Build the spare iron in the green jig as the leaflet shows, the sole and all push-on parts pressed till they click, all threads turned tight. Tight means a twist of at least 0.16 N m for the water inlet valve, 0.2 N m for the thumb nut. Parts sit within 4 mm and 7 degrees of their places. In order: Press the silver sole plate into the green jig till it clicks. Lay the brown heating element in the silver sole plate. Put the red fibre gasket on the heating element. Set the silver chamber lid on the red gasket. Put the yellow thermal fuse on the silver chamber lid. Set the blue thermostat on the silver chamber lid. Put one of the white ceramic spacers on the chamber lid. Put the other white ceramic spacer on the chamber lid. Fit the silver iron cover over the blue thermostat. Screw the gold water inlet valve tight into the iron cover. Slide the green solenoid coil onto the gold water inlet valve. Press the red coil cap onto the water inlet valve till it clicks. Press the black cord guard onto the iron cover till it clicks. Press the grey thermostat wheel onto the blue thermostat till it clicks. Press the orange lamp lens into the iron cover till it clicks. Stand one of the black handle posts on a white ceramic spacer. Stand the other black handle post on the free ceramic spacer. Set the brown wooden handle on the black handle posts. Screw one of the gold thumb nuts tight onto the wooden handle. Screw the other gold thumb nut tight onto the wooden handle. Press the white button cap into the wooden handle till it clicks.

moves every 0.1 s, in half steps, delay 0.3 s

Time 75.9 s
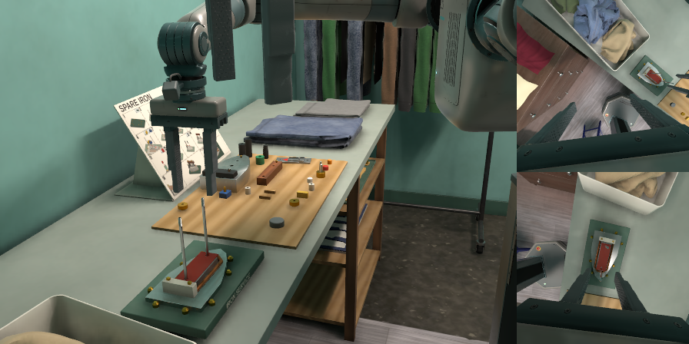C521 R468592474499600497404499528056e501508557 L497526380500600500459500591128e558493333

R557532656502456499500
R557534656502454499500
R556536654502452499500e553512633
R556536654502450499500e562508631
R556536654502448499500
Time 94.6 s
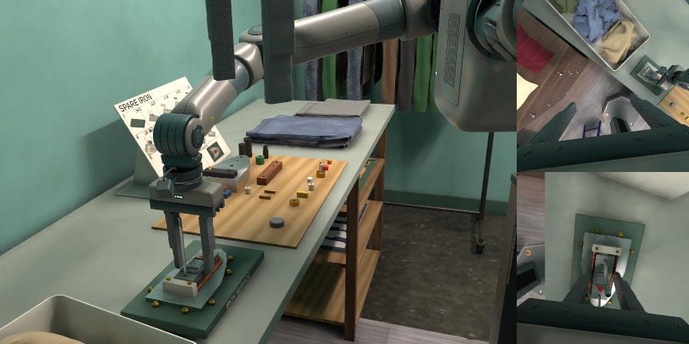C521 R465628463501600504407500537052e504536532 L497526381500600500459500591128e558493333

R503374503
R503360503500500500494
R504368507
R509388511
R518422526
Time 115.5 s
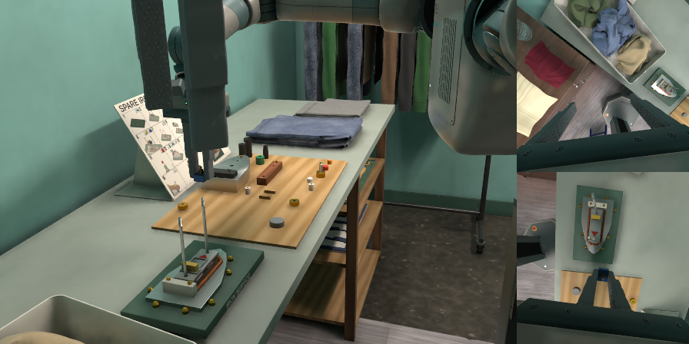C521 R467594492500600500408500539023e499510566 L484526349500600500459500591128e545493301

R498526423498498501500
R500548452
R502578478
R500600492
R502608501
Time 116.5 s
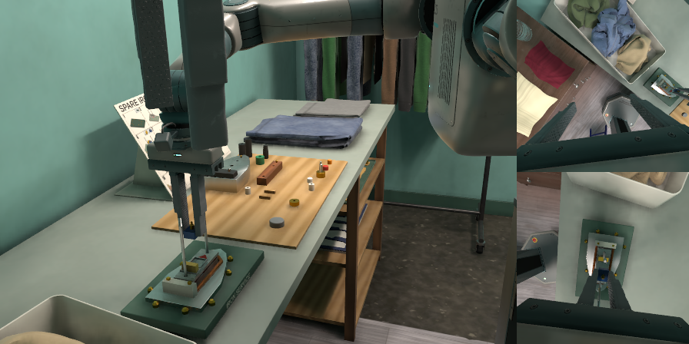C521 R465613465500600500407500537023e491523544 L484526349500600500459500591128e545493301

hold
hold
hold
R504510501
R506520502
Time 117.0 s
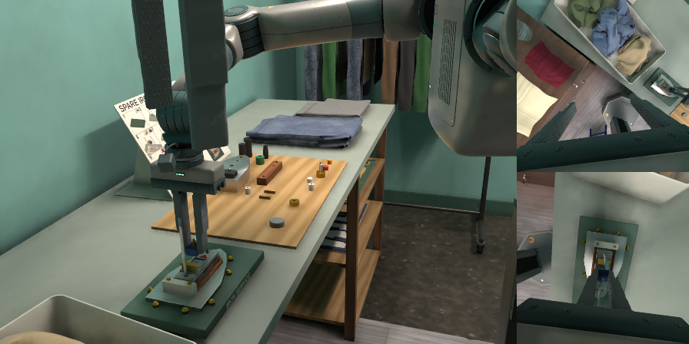C521 R465619465500600500407500537023e491527543 L484526349500600500459500591128e545493301

R507526504
R505526504
R503522503
R503516503
R502508501
hold
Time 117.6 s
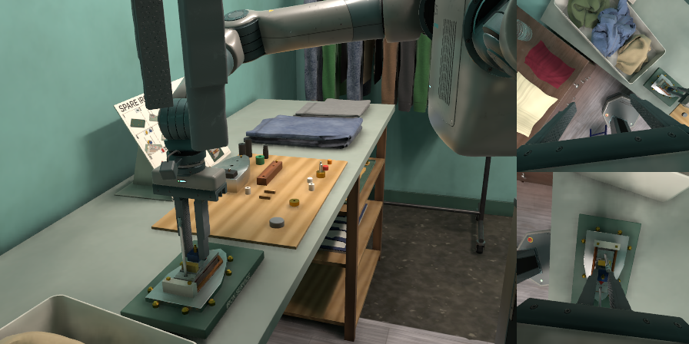C521 R466624466500600500407500537023e491530543 L484526349500600500459500591128e545493301

R502500501
hold
hold
R501498502500500500513
hold
hold
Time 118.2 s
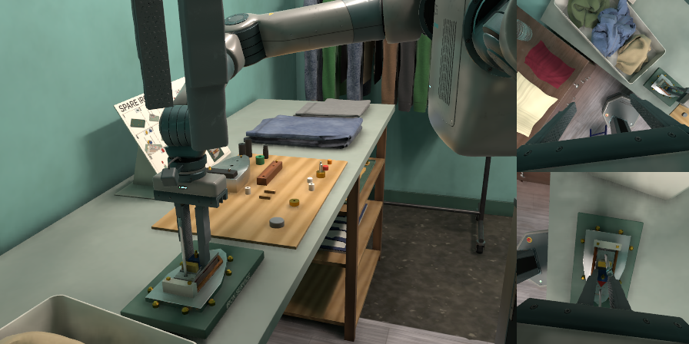C521 R466626465500600500407500537023e491531542 L484526349500600500459500591128e545493301

hold
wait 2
R504480501
R504458501
R501424502
R501398502
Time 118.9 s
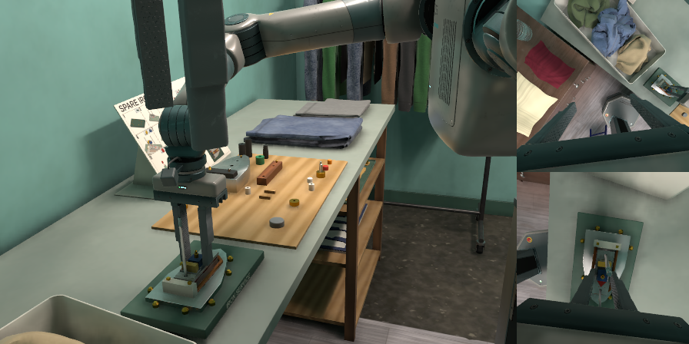C521 R466625466500600500407500537036e491531542 L484526349500600500459500591128e545493301

R501376502
R503366503500498500496
R504378507
R506402516502496501500
R511436536501494498500
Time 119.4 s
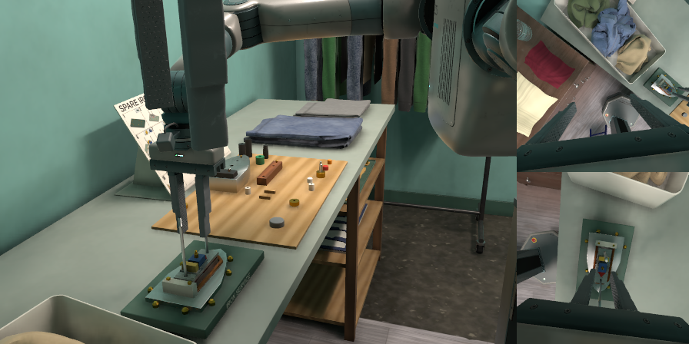C521 R465605466500600500407500537036e491518545 L484526349500600500459500591128e545493301

R514466562501490498500e517474552
R520488595500484500500
R524504625500478500500
R530516647500472500500
R533526660500468500500
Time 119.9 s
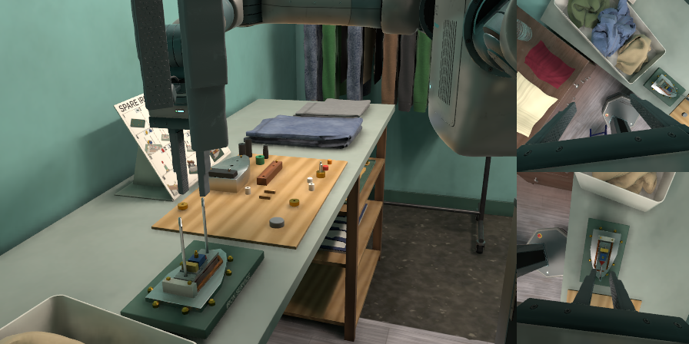C521 R467592472500600500405500533032e493510550 L484526349500600500459500591128e545493301

R534536665500464500500
R534542665501462498500e584522626
R535544663502460499500e590518618 Le495498503
R535546663502460499500e598516614
R535548663502460501500e604520607
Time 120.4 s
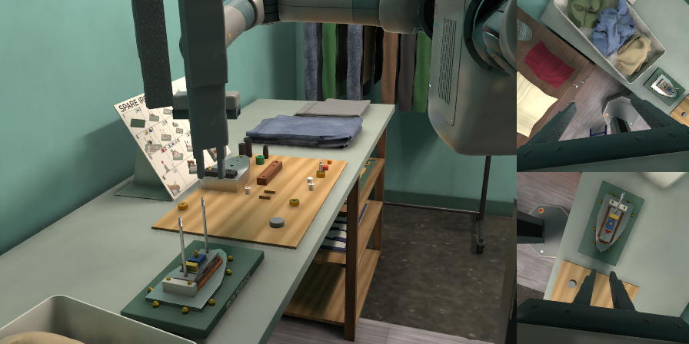C521 R473597506499600499400500509032e509513582 L484526349500600500459500591128e545493301

R532544664500460500500e606518597
R532544664500462500500e609518588
R534546665500464500500e611516580
R533546660502468501500
R533544654502472501500
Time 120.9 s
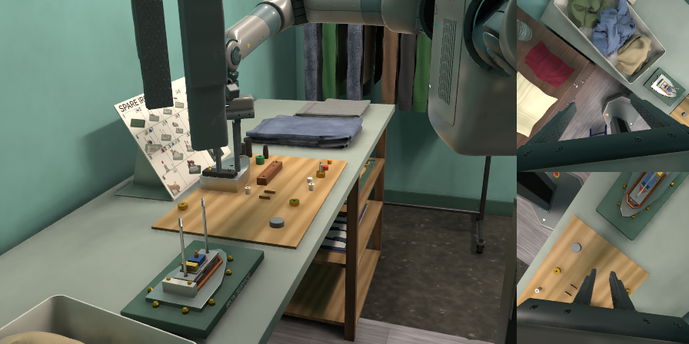C521 R480607540500600500402500480032e531516604 L484526349500600500459500591128e545493301

R528538634502478501500
R523532614502484501500
R517524581
R512516555
R507508529
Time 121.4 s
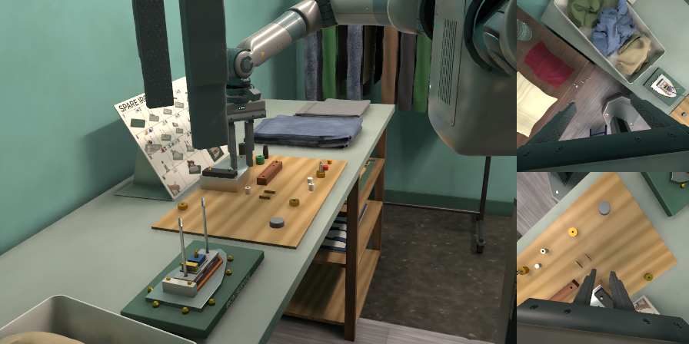C521 R486616570500600500408500462032e551520616 L484526349500600500459500591128e545493301

hold
hold
hold
R502514499
R503530497
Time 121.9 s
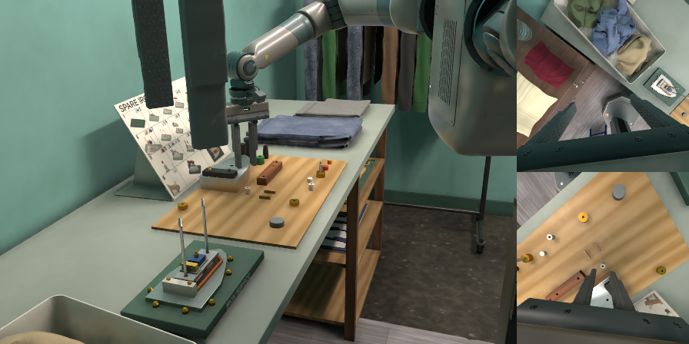C521 R487618577500600500408500460032e556520618 L484526349500600500459500591128e545493301

R503554497e478514490
R503568497498500499500
R502572499
R504568501
R502550501
R502534501
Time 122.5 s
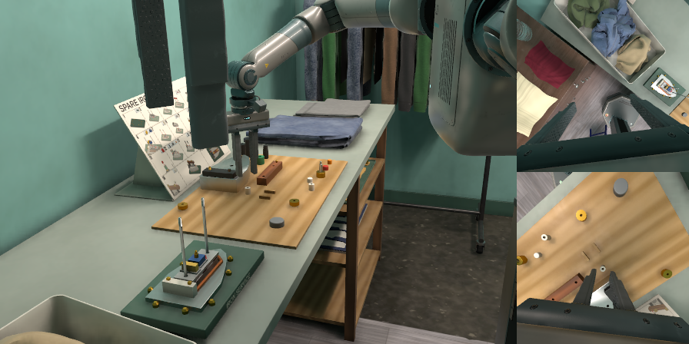C521 R487626576500600500408500460032e553522617 L484526349500600500459500591128e545493301

R502518501
hold
hold
R502498501500500500477
hold
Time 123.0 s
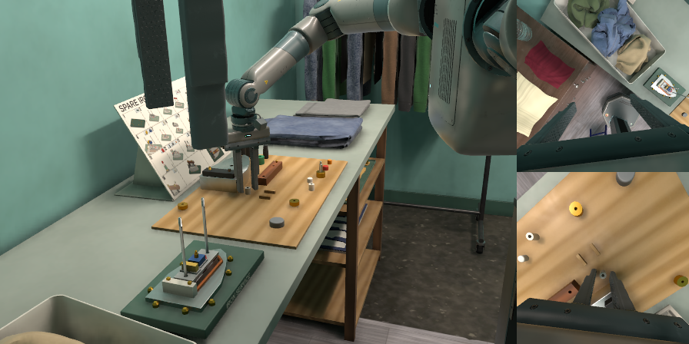C521 R488637576500600500408500460032e551527615 L484526349500600500459500591128e545493301

hold
hold
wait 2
R502486499
R502470499
R502446501
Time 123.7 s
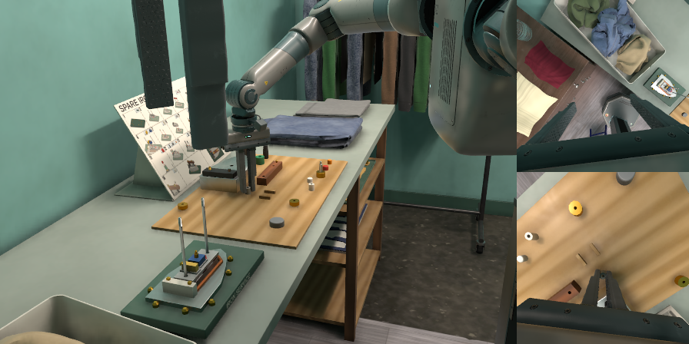C521 R488637576500600500408500460014e551527615 L484526349500600500459500591128e545493301

R502426501
R502410499
R500402492
R498412479501504498500
R495430459501508498500e481472493 Le498498501
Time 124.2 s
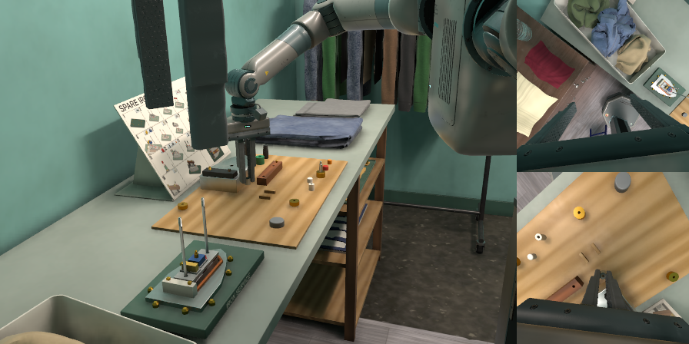C521 R488626576500600500408500460014e554523617 L484526349500600500459500591128e545493301

R490448431500514500500e457476482
R485458403500520500500
R482462377500526500500
R478462359500532500500
R475462348500536500500
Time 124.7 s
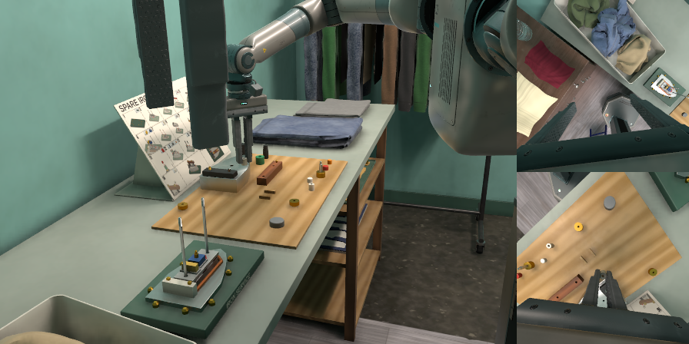C521 R486612566500600500406500467014e550517616 L484526349500600500459500591128e545493301

R476462344500540500500e388486424
R476462344498542499500e387482413
R476460344498544499500
R475460346498544499500
R475460346500542500500
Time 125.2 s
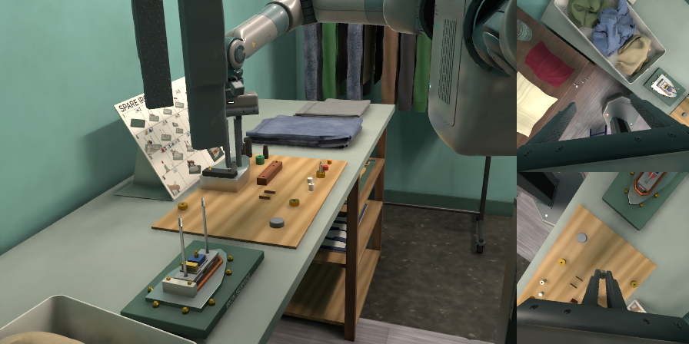C521 R480604536500600501400500492014e528515602 L484526349500600500459500591128e545493301

R475460346499540502500
R475460346499538502500e412480381
R478462351498534501500e420480375
R480466360498528499500
R483474379498520499500
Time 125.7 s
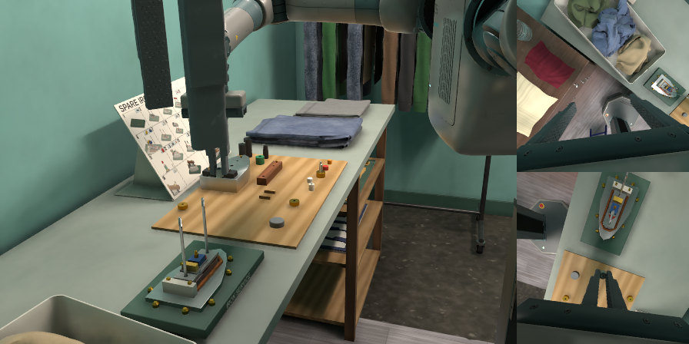C521 R474596504500600500402500522014e507512580 L484526349500600500459500591128e545493301

R486482401499514502500
R490490429499508502500
R494494453
R497496474
hold
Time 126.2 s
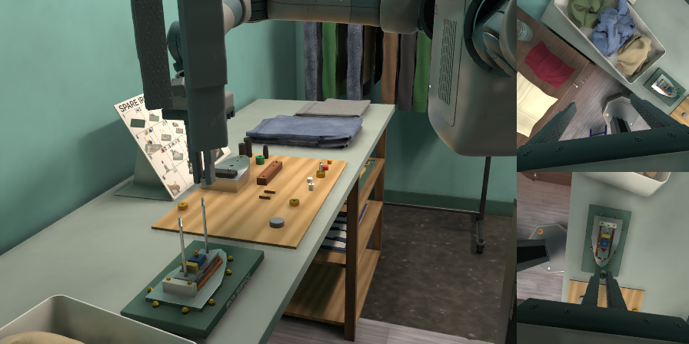C521 R470591480501600500407501536014e497509562 L484526349500600500459500591128e545493301

hold
hold
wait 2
R503498503
R503498505
hold
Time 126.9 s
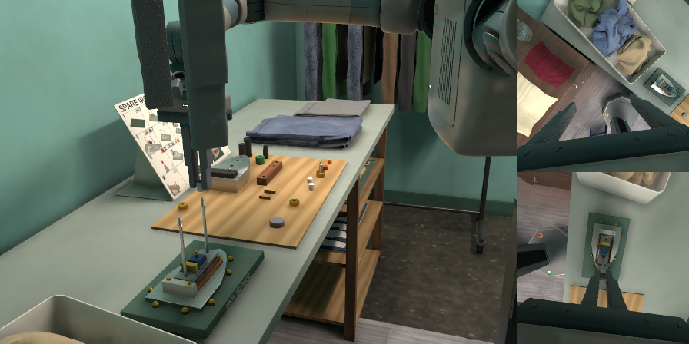C521 R469591476500600500407500536014e495509556 L484526349500600500459500591128e545493301

hold
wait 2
R503512503
R503528503
R503540503
R504542501
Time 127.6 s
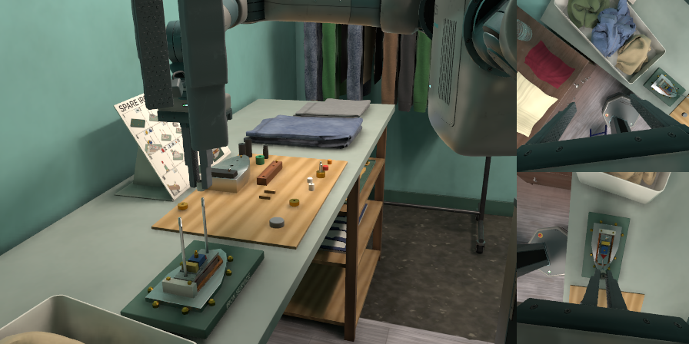C521 R469591476500600500407500536014e495509556 L484526349500600500459500591128e545493301

R504536501
R503528503
R501516502
hold
hold
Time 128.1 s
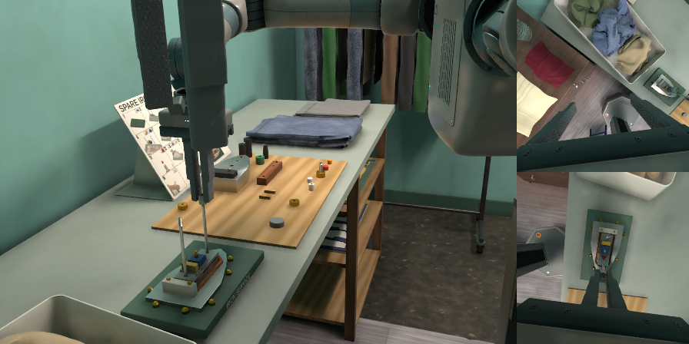C521 R470599476500600500407500536014e494514556 L484526349500600500459500591128e545493301

hold
R504512501
R504528501
R504552501
R501568502e497536489
R501580502e497546487
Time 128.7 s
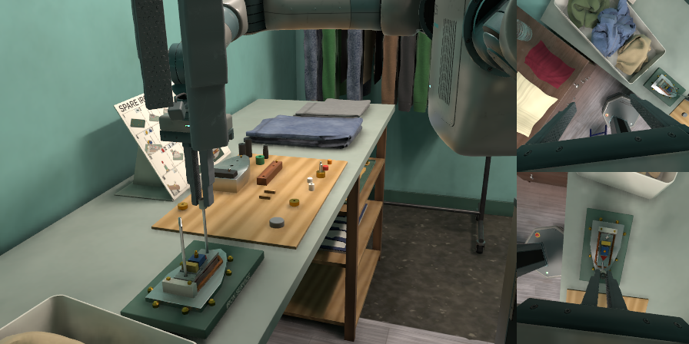C521 R470601476500600500407500536014e494516556 L484526349500600500459500591128e545493301

R501582502
R502576501
R504564501
R504548501
R501532502
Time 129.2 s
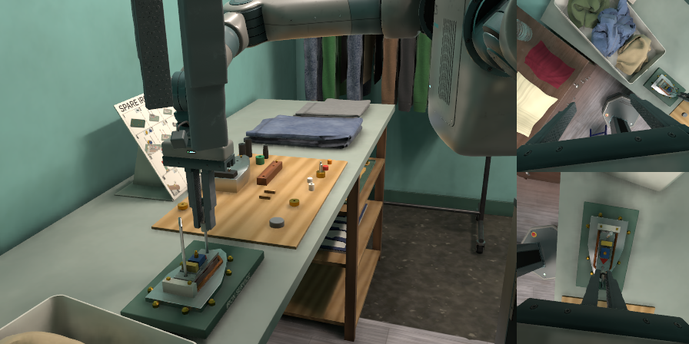C521 R469616476501600500407500537014e494525554 L484526349500600500459500591128e545493301

R501518502
hold
hold
hold
R502498501500500500514
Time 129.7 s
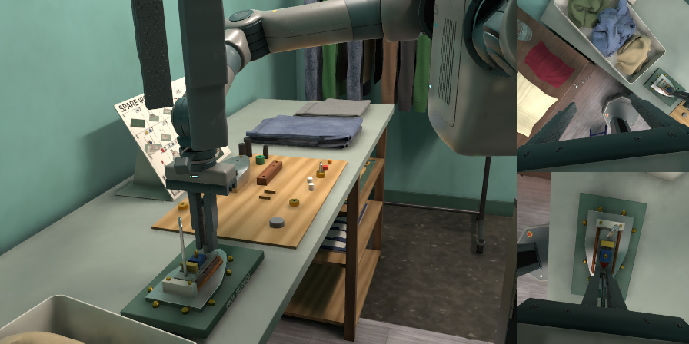C521 R470625476500600500407500536014e494530553 L484526349500600500459500591128e545493301

hold
hold
hold
R503498503
hold
